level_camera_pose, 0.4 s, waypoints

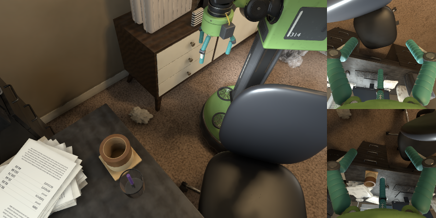R 148 465 541, 0 100 0, 100 0 -8, 102. L 512 399 277, 0 100 0, 100 0 -8, 102. Camera 1469, -1 83 56, 100 1 0
R537616385500600500600500492102 L628600319500600500600500492102

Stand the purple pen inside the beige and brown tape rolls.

R537629385500600500600500492102 L628613319
